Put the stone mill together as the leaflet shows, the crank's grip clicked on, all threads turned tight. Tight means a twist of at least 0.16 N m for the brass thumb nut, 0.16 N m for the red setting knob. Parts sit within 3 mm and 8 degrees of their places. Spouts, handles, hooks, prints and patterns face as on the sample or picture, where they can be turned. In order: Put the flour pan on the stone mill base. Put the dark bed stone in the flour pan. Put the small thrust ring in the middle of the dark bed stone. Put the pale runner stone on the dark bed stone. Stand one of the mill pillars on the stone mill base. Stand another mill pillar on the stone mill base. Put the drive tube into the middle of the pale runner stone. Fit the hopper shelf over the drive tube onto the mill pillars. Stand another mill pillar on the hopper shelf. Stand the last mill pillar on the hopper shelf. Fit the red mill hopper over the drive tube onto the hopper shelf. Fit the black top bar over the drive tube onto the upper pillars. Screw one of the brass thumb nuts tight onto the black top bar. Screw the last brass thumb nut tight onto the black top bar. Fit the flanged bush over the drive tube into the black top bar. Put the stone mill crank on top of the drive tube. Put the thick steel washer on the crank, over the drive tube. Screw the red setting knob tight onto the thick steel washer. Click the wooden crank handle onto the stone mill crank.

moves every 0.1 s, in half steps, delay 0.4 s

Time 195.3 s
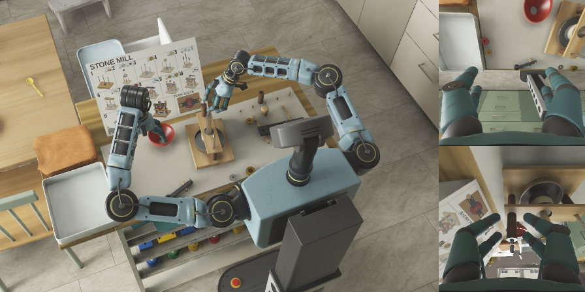C556 R495872545456589489525500403035t519474631i519526631m481526631r481474631e591816523 L439838479501600500592499538108t519562631i519438631m481438631r481562631e432817411

R610528565500508500500
R613534568501508498500
R613534568501508498500
R613536568501508498500
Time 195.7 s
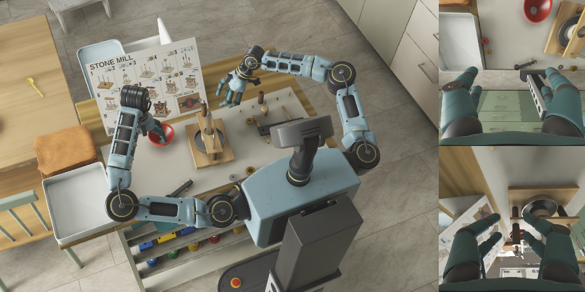C556 R507872551456589490523500403035t519474631i519526631m481526631r481474631e600816525 L439838479501600500592499538108t519562631i519438631m481438631r481562631e432817411

R613534568500508500500
R605532561500506500500
R592528555500506500500
R569520540
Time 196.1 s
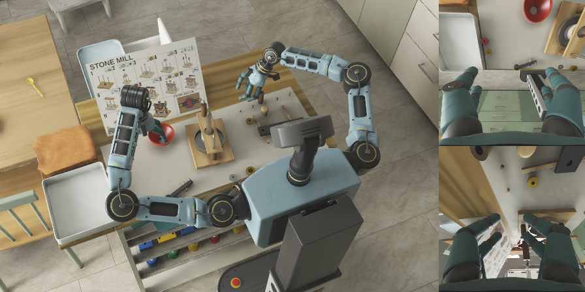C556 R526878563455589492519500402035t519474631i519526631m481526631r481474631e613818526 L439838479501600500592499538108t519562631i519438631m481438631r481562631e432817411

R548514527501504498500
R526506512
hold
hold
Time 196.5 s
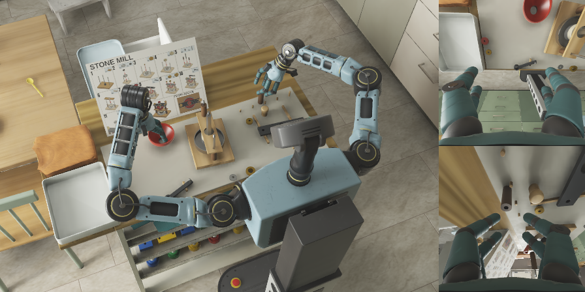C556 R544884575454589494515500401035t519474631i519526631m481526631r481474631e624823525 L440838479501600500592499538108t519562631i519438631m481438631r481562631e432817411

hold
hold
hold
hold
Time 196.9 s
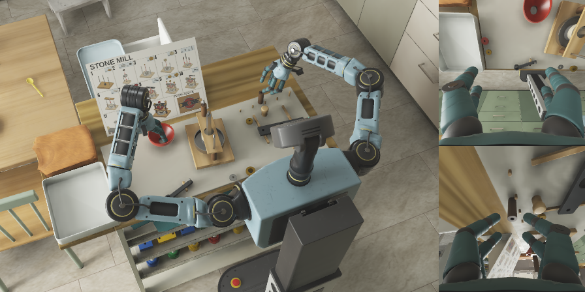C556 R547885577455589494514500401035t519474631i519526631m481526631r481474631e625824525 L440838479501600500592499538108t519562631i519438631m481438631r481562631e432817411

R499498497
hold
hold
R501500498
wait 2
R503504499
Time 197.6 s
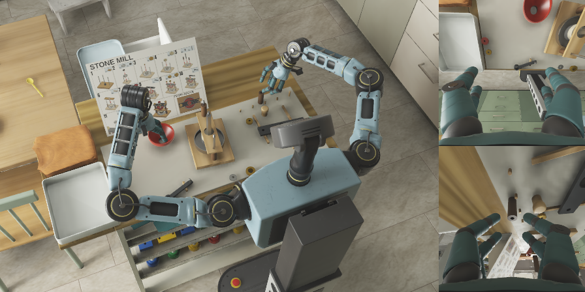C556 R547885577455589494514500401035t519474631i519526631m481526631r481474631e625824525 L440838479501600500592499538108t519562631i519438631m481438631r481562631e432817411

R503512499
R501526496
R501538496499500502500
R501546496
R501546498
R503540497
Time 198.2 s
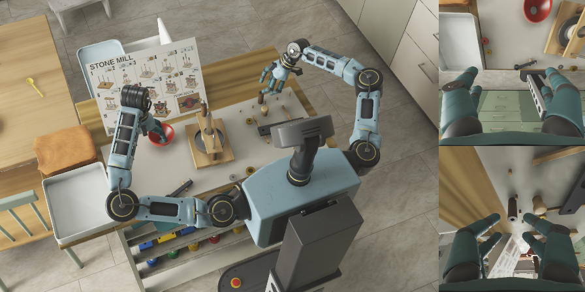C556 R547887577455589494514500401035t519474631i519526631m481526631r481474631e624825526 L440838479501600500592499538108t519562631i519438631m481438631r481562631e432817411

R503530499
R503520499
R501512498
hold
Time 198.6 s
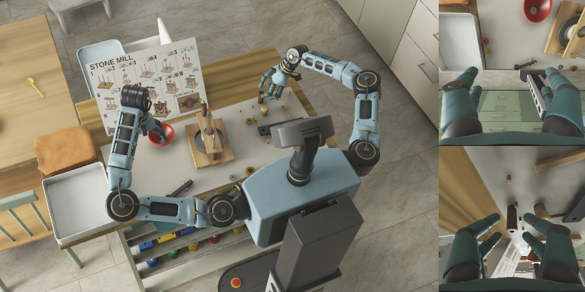C556 R547895577455589494514500401035t519474631i519526631m481526631r481474631e624828526 L440838479501600500592499538108t519562631i519438631m481438631r481562631e432817411

hold
hold
Rt500512500i500488500m500488500r500512500
hold
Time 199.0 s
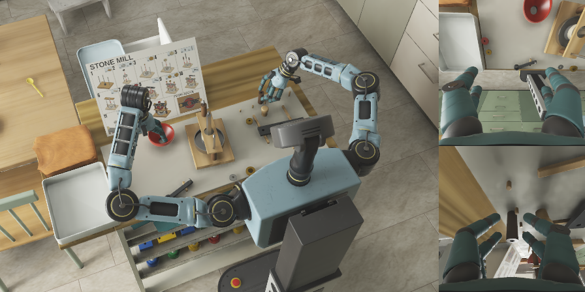C556 R547898577455589494514500401035t519474631i519526631m481526631r481474631e623830526 L440838479501600500592499538108t519562631i519438631m481438631r481562631e432817411

Rt500512500i500488500m500488500r500512500
Rt500503499i500495499m500496499r500505499
Rt500504498i500493497m500492497r500508497
Rt500505497i500490495m500488494r500513494
Rm500487495
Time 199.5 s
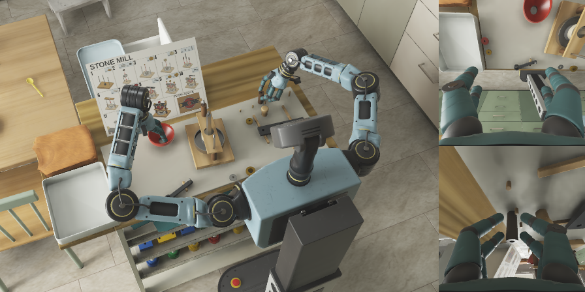C556 R547898576455589494514500401017t518484631i519517631m481518631r481483631e623830526 L440838479501600500592499538108t519562631i519438631m481438631r481562631e432817411

Rm500488495
Ri500498499
hold
hold
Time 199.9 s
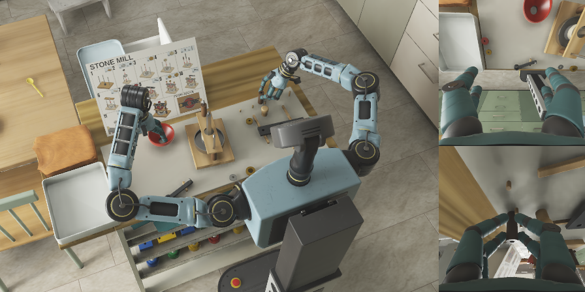C556 R547898576455589494514500401005t519489629i519510629m481517631r481484631e623830526 L440838479501600500592499538108t519562631i519438631m481438631r481562631e432817411

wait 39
R503496499
R503494499
R503488499
R503478497
R503466497
R503456499e498476499
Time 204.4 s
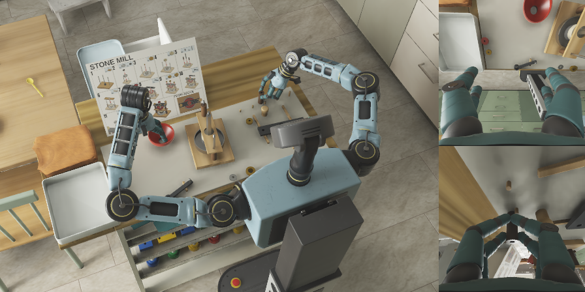C556 R547898577455589494514500401000t519491628i519506627m481516631r481485630e623830526 L440838479501600500592499538108t519562631i519438631m481438631r481562631e432817411

R501456498
R501462498
R501474498
hold
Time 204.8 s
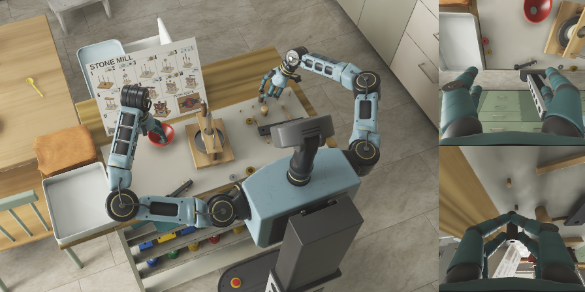C556 R547894576455589494514500401000t519491628i519506627m481516631r481485630e624827526 L440838479501600500592499538108t519562631i519438631m481438631r481562631e432817411

hold
hold
hold
hold
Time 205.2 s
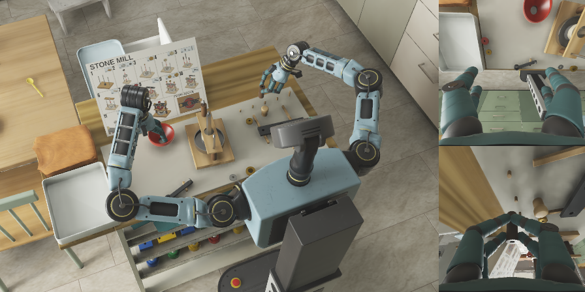C556 R547888576455589494514500401000t519491628i519506627m481516631r481485630e624824526 L440838479501600500592499538108t519562631i519438631m481438631r481562631e432817411

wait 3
R495490488
R488480477
R476460457
R461442436 L503498497
R447428415
R437424399
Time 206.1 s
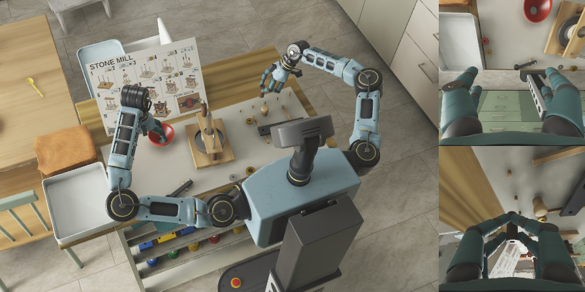C556 R546887576455589494514500401000t519491628i519506627m481516631r481485630e625824525 L440838479501600500592499538108t519562631i519438631m481438631r481562631e432817411

R430428388
R424434380
R421442375498500499500
R422446373e457446491
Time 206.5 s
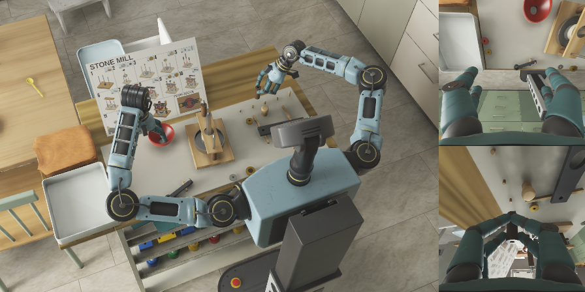C556 R539877565455589494513501401000t519491628i519506627m481516631r481485630e626817524 L440838479501600500592499538108t519562631i519438631m481438631r481562631e432817411

R420448373
R420448373
R420448373499500502500
R423448376
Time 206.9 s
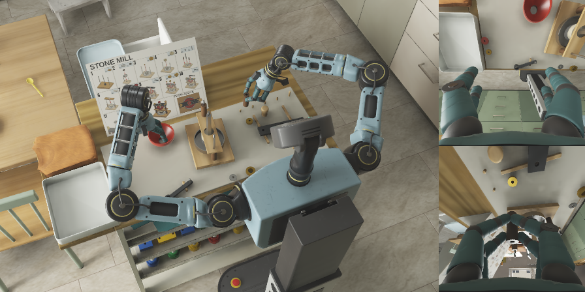C556 R526866545455589495513501401000t519491628i519506627m481516631r481485630e622808522 L440838479501600500592499538108t519562631i519438631m481438631r481562631e432817411

R429454384
R437458399
R455468423
R470478449
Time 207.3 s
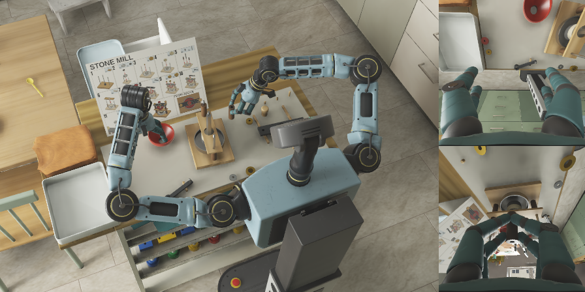C556 R512858523455589495513501401000t519491628i519506627m481516631r481485630e611799519 L440838479501600500592499538108t519562631i519438631m481438631r481562631e432817411

R487488473
R497496489500500500500
hold
hold
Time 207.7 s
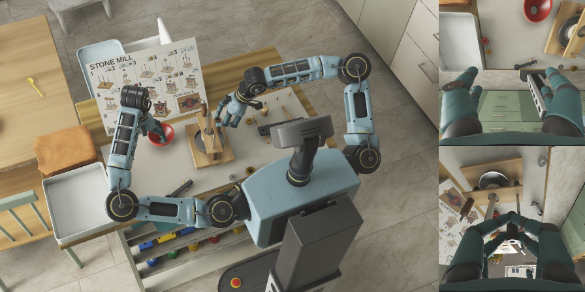C556 R501851507455589495513501401000t519491628i519506627m481516631r481485630e602793516 L439838479501600500592499538108t519562631i519438631m481438631r481562631e432817411

R503498499
hold
hold
hold
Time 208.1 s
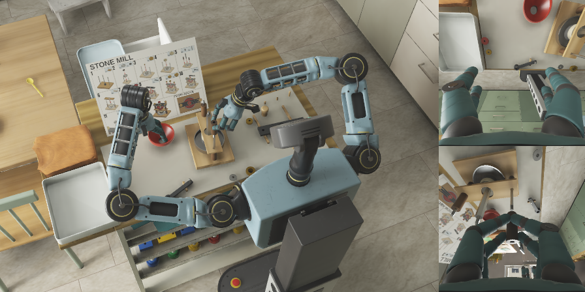C556 R500850505455589495513501401000t519491628i519506627m481516631r481485630e600793515 L440838479501600500592499538108t519562631i519438631m481438631r481562631e432817411

hold
hold
R504500499
hold
hold
R504498499
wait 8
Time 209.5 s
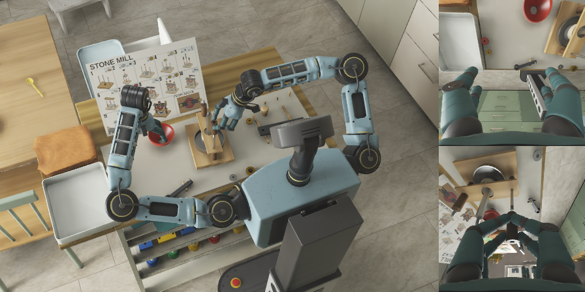C556 R500850505455589495513501401000t519491628i519506627m481516631r481485630e601793515 L440838479501600500592499538108t519562631i519438631m481438631r481562631e432817411

hold
R503502499
R503504499
R503510499
R503514499
R503518497
R503518497
R503520499
R503522499
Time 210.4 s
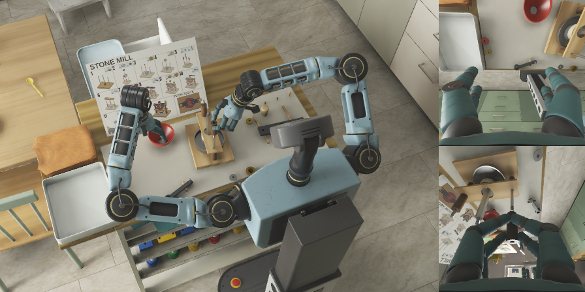C556 R500852505455589495513501401000t519491628i519506627m481516631r481485630e600793515 L440838479501600500592499538108t519562631i519438631m481438631r481562631e432817411

R503532499
R503544499
R504560499
R504568499e486514506
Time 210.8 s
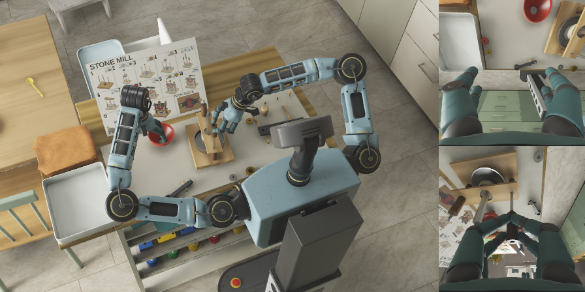C556 R500855505455589495513500401000t519491628i519506627m481516631r481485630e600794516 L440838479501600500592499538108t519562631i519438631m481438631r481562631e432817411

R504566499
R504558499
R503544499
R503530497
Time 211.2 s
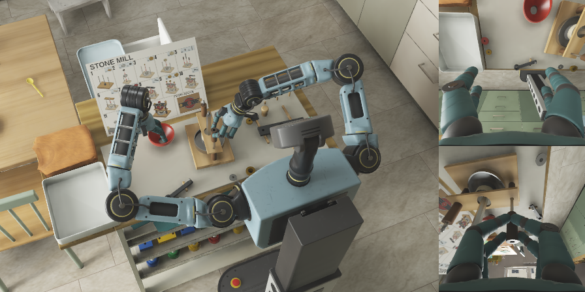C556 R500863505455589495513500401000t519491628i519506627m481516631r481485630e599796517 L440838479501600500592499538108t519562631i519438631m481438631r481562631e432817411

R503518499
R504510499
hold
R503500499
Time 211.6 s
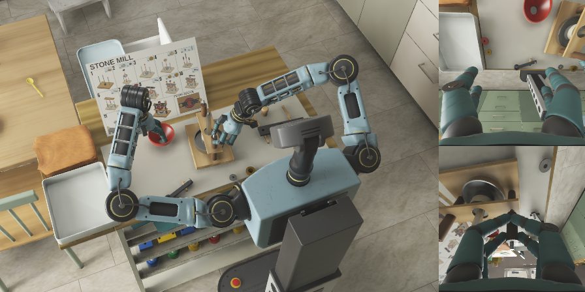C556 R500873505455589495513500401000t519491628i519506627m481516631r481485630e596798518 L440838479501600500592499538108t519562631i519438631m481438631r481562631e432817411

hold
hold
hold
hold
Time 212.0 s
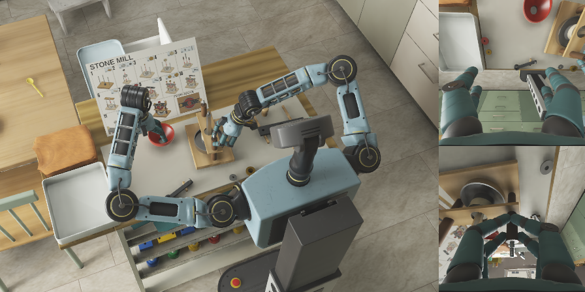C556 R500875505455589495513500401000t519491628i519506627m481516631r481485630e596799518 L440838479501600500592499538108t519562631i519438631m481438631r481562631e432817411

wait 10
Rr500511496
Rt500497501i500504501m500492497r500507497
Rt500489502i500512503m500502499r500498499
Rt500484502i500519504m500508500r500491500
Rt500486502i500517504m500510501r500490501
Ri500511502r500491501
Rr500495501
Rm500501500r500498500
hold
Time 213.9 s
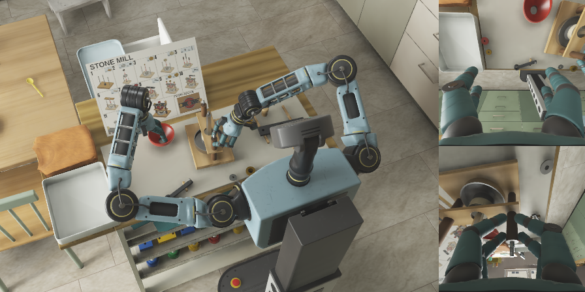C556 R500875505455589495513501401023t519479630i519518630m481520630r481480630e596799518 L440838479501600500592499538108t519562631i519438631m481438631r481562631e432817411

Ri500501500
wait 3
Lt500501500i500499500m500499500r500501500
Lt500503500i500498500m500498500r500502500
Lt500504500i500497500m500497500r500503500
Li500497500m500497500r500503500
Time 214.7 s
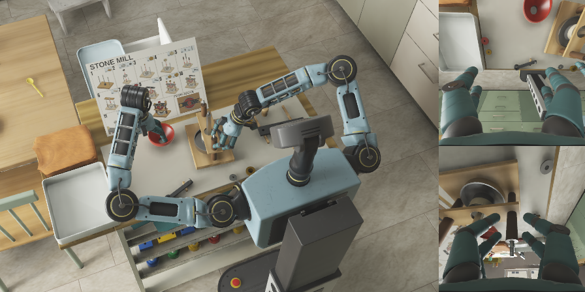C556 R500875505455589495513501401036t519474631i519526631m481526631r481474631e596799518 L440838479501600500592499538112t519565631i519436631m481436631r481564631e432817411

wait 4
R509496499 L504508508t500497501i500505502m500505502r500495502
R515492500 L506518521t500486504i500522505m500522505r500478505
R527486502 L508540542t500495502i500508503m500508503r500492503
R541480504500498500500 L512560564499498502500t500484504i500526504m500526504r500474504
R561470513501490498500 L514580584t500502499i500498499m500498499r500502499
R580464520502478494500t500494500i500506500m500506500r500494500 L516592597500496500500t500488501i500519501m500519501r500481501e506496569
